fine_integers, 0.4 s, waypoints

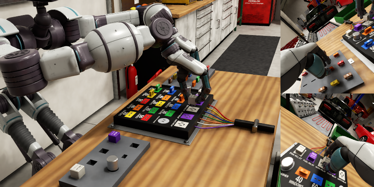R 895 6 88, 2 0 -100, 99 10 2, 23, tips 21 36 153, 34 80 155, 9 79 155. L 729 304 66, 5 1 -100, -99 -10 -5, 15, tips 21 -41 153, 33 -76 155, 9 -76 154. Base. Camera 1289 -915 525, -51 76 -39, 84 54 -4
89461,633,8754,20901,23218,264,2270,2138,3619,15324,3378,7964,15473,947,7893,15499,72879,30401,6598,-23063,20759,-501,1474,2096,-4057,15318,3343,-7588,15469,891,-7553,15402,0,0,0

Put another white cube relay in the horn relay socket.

89461,633,8354,20878,23199,363,778,2240,5326,14924,3267,7171,15266,883,6987,15176,72845,30424,6574,-23075,20686,-450,1434,2117,-4068,15319,3340,-7637,15425,985,-7541,15373,0,46,3
